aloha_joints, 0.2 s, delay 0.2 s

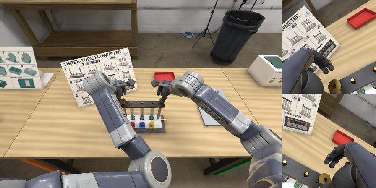R joints 41 57 -74 105 37 -81 53, 517 -100 209, -1 18 -98, 100 2 0, 45, tips 24 12 125, 24 72 125, 7 72 125, -10 40 66, -21 39 60. L joints -63 58 75 105 -35 -82 -25, 518 92 209, 0 -17 -99, -100 -1 1, 45, tips 4 -12 124, 24 -72 126, 6 -72 125, -10 -40 66, -22 -39 60. Torso joints 640. Base. Head 0 49. Camera 110 3 698, 66 0 -75, 0 -100 0
[-1.095, 1.016, 1.302, 1.825, -0.618, -1.438, -0.444, 0.46, 0.004, -0.012, 0.124, 0.024, -0.072, 0.126, 0.006, -0.072, 0.125, -0.010, -0.040, 0.066, -0.022, -0.039, 0.060, 0.719, 0.993, -1.293, 1.839, 0.642, -1.414, 0.933, 0.47, 0.024, 0.012, 0.125, 0.024, 0.072, 0.125, 0.007, 0.072, 0.125, -0.010, 0.040, 0.066, -0.021, 0.039, 0.060, 0.640, 0.000, 0.000, 0.000, -0.002, 0.849]

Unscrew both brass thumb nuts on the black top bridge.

[-1.227, 0.974, 1.324, 1.918, -0.598, -1.464, -0.436, 0.35, 0.017, -0.023, 0.125, 0.024, -0.073, 0.126, 0.006, -0.072, 0.125, -0.010, -0.040, 0.067, -0.021, -0.039, 0.060, 0.847, 0.952, -1.335, 1.966, 0.626, -1.452, 0.912, 0.35, 0.014, 0.023, 0.124, 0.024, 0.072, 0.125, 0.007, 0.072, 0.125, -0.010, 0.040, 0.066, -0.021, 0.039, 0.060, 0.640, 0.001, -0.001, -0.003, -0.003, 0.848]
